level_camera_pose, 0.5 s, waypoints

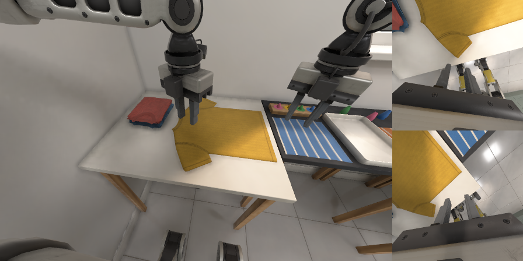R 263 213 261, 0 100 0, 78 0 -62, 33. L -23 215 272, 1 100 0, 78 0 -62, 32. Base. Camera 439, 0 70 71, 100 0 0
R566553315500600500578500438033 L494554318501600500578500438032 B500500500

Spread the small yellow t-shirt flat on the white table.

R570581320500600500530500405032 L493582316500600500531500405032
